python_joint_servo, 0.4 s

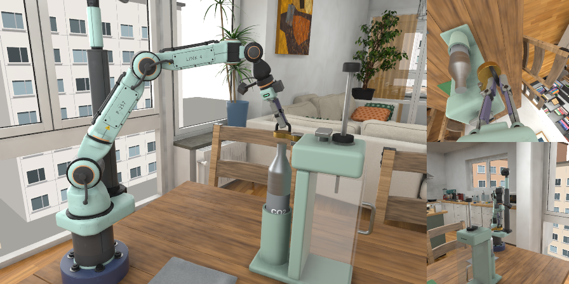R joints -41 26 7 63 17 63 30, 382 341 394, 37 27 -89, -3 96 27, 8. Camera 606 -471 551, -46 85 -26, 88 48 1
arm.servo_j([-0.718, 0.454, 0.116, 1.098, 0.304, 1.107, 0.524])
arm.gripper.move(0.008)

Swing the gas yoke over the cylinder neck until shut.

arm.servo_j([-0.750, 0.412, 0.014, 1.145, 0.175, 1.156, 0.222])
arm.gripper.move(0.005)
